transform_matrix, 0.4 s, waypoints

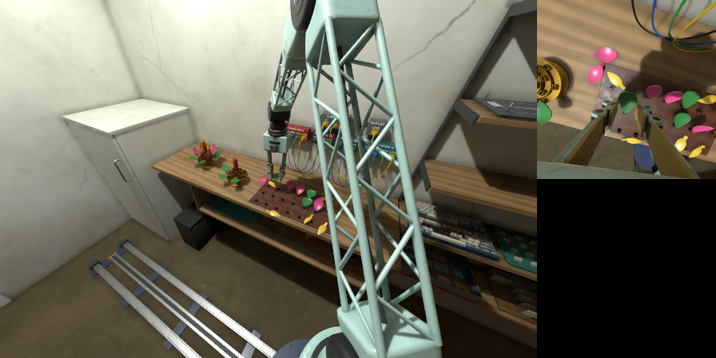R 788 -123 116, -3 2 -100, -65 -76 1, 40. Base. Head -20 37. Camera 62 181 682, 75 -27 -60, -34 -94 0
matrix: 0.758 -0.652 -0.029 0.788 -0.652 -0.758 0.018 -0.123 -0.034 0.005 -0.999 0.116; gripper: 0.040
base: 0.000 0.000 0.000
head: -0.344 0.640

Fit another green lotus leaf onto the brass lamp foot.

matrix: 0.884 -0.466 0.029 0.933 -0.467 -0.884 0.022 -0.050 0.016 -0.033 -0.999 0.127; gripper: 0.037
